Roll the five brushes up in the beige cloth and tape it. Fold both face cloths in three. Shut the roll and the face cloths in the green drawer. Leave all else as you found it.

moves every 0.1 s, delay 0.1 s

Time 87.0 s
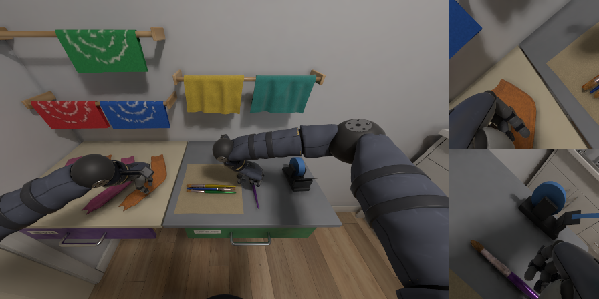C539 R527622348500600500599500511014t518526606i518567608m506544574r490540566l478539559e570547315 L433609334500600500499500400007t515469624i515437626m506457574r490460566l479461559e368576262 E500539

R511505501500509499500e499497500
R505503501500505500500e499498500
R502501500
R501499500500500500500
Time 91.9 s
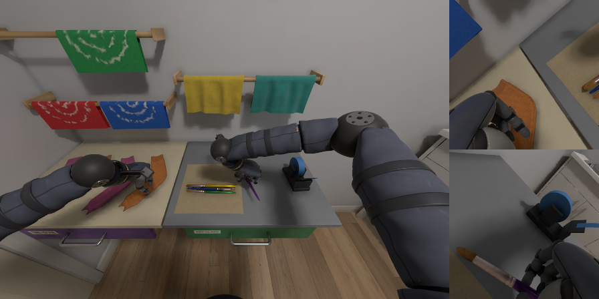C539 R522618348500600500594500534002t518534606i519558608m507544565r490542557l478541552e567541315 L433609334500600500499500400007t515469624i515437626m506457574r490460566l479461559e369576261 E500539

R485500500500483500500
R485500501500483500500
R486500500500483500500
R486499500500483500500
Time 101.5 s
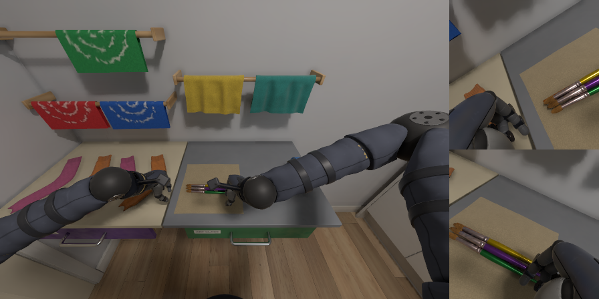C539 R503617327471596500501500600014t515526624i515565625m507544574r490540566l479539559e590538307 L451613329517599500499500400012t515473624i515434625m506457574r490460566l479461559e373584266 E500539

R501501496i501494499m500500497r500500497l501500497 L512503497500500497500
R501501496t500500501i500501500m500500501r500500501l501500500 L511503496500500497500
R501502497500500501500t500502500i500499500m500500501r500500501l500500501 L511504497500500497500
R501502498t500498501i499505501m500500502r500500502l500500502 L511504497500500498500
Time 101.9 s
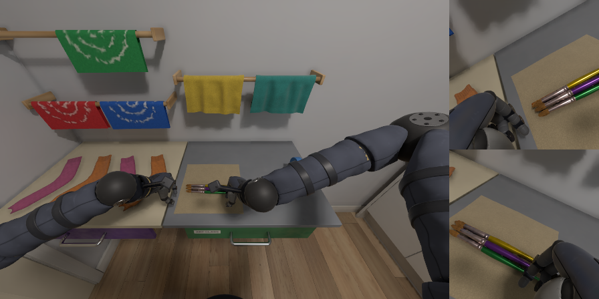C539 R503617326471596500501500600009t515529624i516563624m507543573r490540565l479539559e591539307 L457615327521598500499500400012t515473624i515434625m506457574r490460566l479461559e375588268 E500539

R500502499 L510504497500500498500
R500503499 L509505497500500498500
R500503498 L509505498500500498500
R501503498t500499500 L509505498500500498500
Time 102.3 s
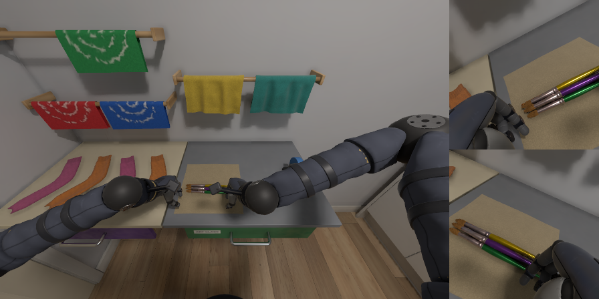C539 R503618325471596500501500600012t515528624i515566625m507544574r490540566l479539559e591540308 L461617326524597500499500400012t515473624i515434625m506457574r490460566l479461559e377591269 E500539

R501503498 L509505498500500498500
R501503499 L510505497
R501503499 L510505497500500498500
R501503499 L509505497
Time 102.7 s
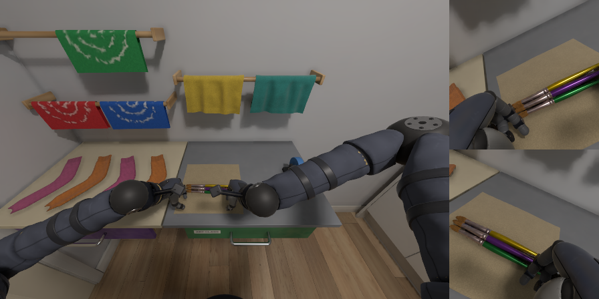C539 R504619325471596500501500600012t515528624i515566625m507544574r490540566l479539559e591541308 L465619325526597500500500400012t515473624i515434625m506457574r490460566l479461559e379593269 E500539

R501502498 L509504498500500498500
R500502498 L508504498
R500502499 L506503498500500499500
L504502499
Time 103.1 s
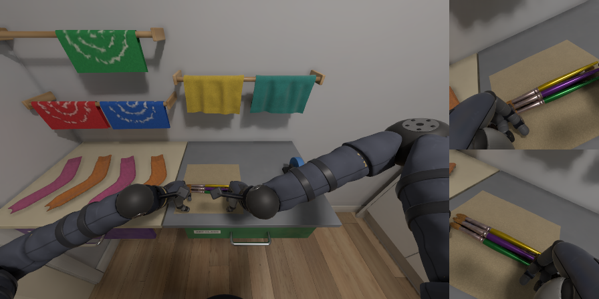C539 R504621324471596500501500600012t515527624i515566625m507544574r490540566l479539559e591542308 L469621324529596500500500400012t515473624i515434625m506457574r490460566l479461559e382596270 E500539

hold
hold
hold
R500502499 L500501500
R500503499 L500503500
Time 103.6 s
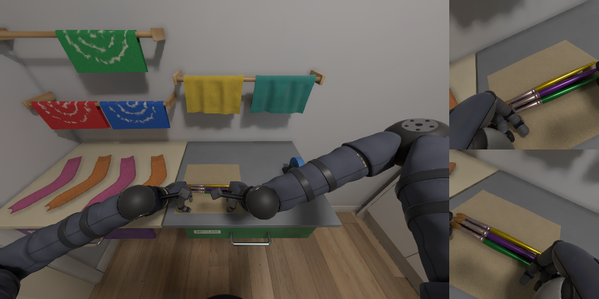C539 R504621324471596500501500600012t515527624i515566625m507544574r490540566l479539559e591543308 L469621324529596500499500400012t515473624i515434625m506457574r490460566l479461559e382597270 E500539

R500505500501500500500 L500505500501500500500
R500506500502500500500 L500506500
R500506499 L500506500
R500506499502500500500 L500506500501500499500
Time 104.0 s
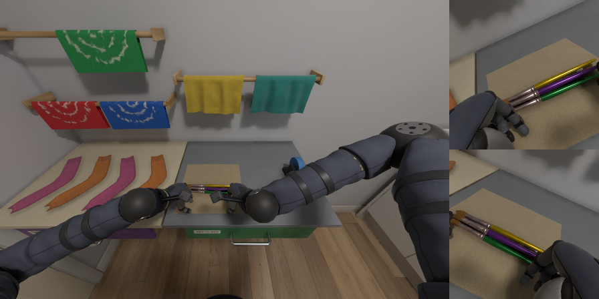C539 R504623324471596502501498600012t515527624i515566625m507544574r490540566l479539559e591545309 L469624324529596500499501400012t515473624i515434625m506457574r490460566l479461559e382598269 E500539

R500505500 L500505500
R500504500 L500504499
hold
hold
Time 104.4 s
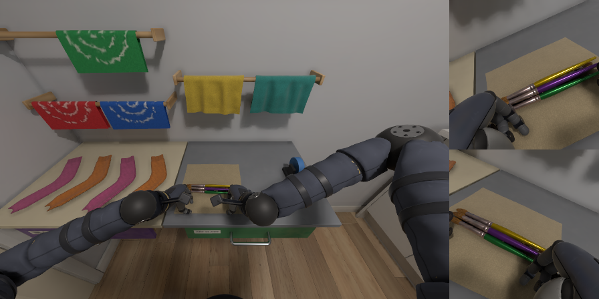C539 R504625324471596503501497600012t515528624i515566625m507544574r490540566l479539559e590546309 L469625324530595502499502400011t515472624i515434625m506457574r490460566l479461559e381598268 E500539

hold
Rt500503500i500496500 L500502501t500496501i500503501
R500502502 L500502502
R500502503t500504500i500496500 L500502503t500495500i500504500
R500502504i501496500 L500503504t500493500i500506500
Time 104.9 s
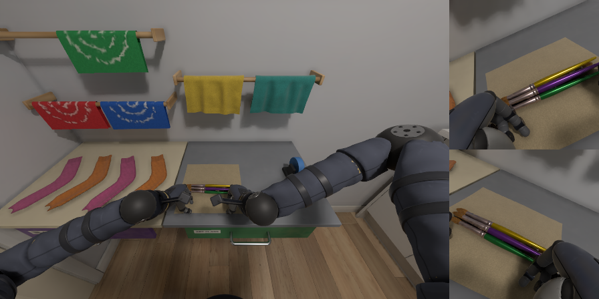C539 R504625324471596503501497600008t515530624i515562625m507543574r490540566l479539559e590546309 L469624325530595501499502400008t515470625i516437626m506457574r490460566l479461559e381598269 E500539

R500502504t500503500i501496500 L500503504t499493500i500506500
R500502504t499504500i500496500 L500502503t499494500i500506500
R501502504i500496500 L500502504t499492499i501506500
R501502504t499504500i500496500 L500502504t499492499i501506500
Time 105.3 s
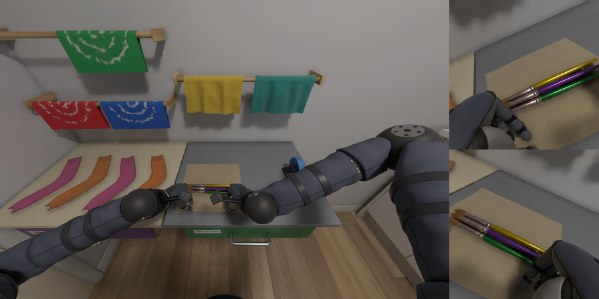C539 R504625325471596503501497600003t516533624i516557625m507543574r490540566l479539559e590546309 L469624326530595501499502400000t516463625i516444626m506457574r490460566l479461559e382598269 E500539

Rt499504500i500496500 L500502503t499493499i501506499
R500501502t499505500i500495500 Lt499494499i501507498
Rt499505500i501495500
Rt499505500i501495499 Lt499494499
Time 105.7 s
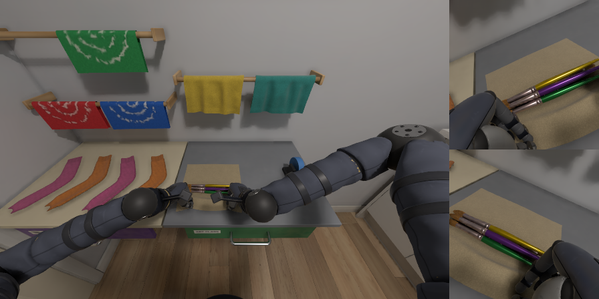C539 R504624326471596503501497600000t516537625i516552626m507543574r490540566l479539559e590546309 L469624326530595501499502400000t516459625i517447626m506457574r490460566l479461559e382598269 E500539

Rt499505500i501495499
Rt499506500 L500502501t499494499
R500502501t499508499i500497499
Rt499508499
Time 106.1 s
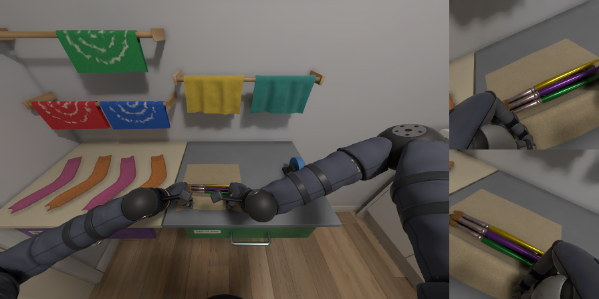C539 R504624326471596503501497600000t515539626i517551625m507543574r490540566l479539559e590546309 L469624326530595501499502400000t516458626i517447626m506457574r490460566l479461559e382598269 E500539

Rt500506498i500497499 Lt500491497i501508498
Rt501513495i502489496m500500499r500500498l500500499 Lt501483494i503515494m501500497r500499498l500499498
Rt502520491i504482492m500500497r500500497l500500497 Lt501476490i504523490r500500497l501500497
Rt502524489i504477489r500500497l501500497 Lt502475490i504525489m500500497r500500497l501499497
